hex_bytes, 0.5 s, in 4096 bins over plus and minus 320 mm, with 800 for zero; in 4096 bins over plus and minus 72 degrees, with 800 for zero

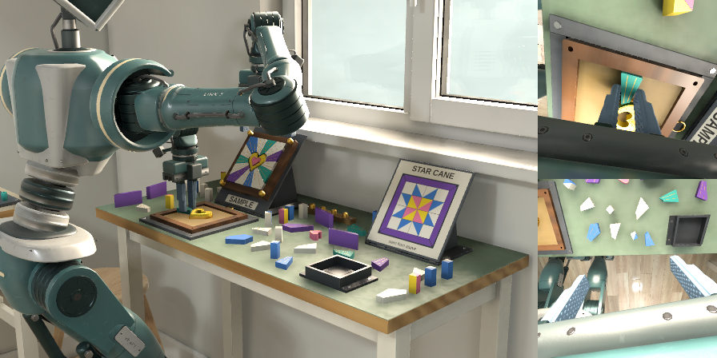R -8 291 1582, 0 100 -1, 81 0 -58, 110. L -215 539 1864, 0 100 -1, 71 0 70, 20. Base. Camera 572, 0 25 97, 100 2 0

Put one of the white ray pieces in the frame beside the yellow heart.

800800800800800800000800800800800800800AFA800800800
